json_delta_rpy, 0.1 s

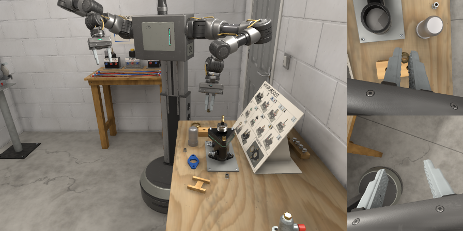R 508 -137 384, 28 33 -90, 77 -64 0, 56. L 469 412 174, 39 0 -92, 0 -100 0, 12. Base. Camera 1542 676 630, -84 -35 -41, -37 93 -3

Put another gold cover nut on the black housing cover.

{"left": {"position": {"x": 22.1, "y": 9.1, "z": 2.9}, "rotation": {"roll": 0.0, "pitch": 0.1, "yaw": 0.6}, "grip": 0.00}}
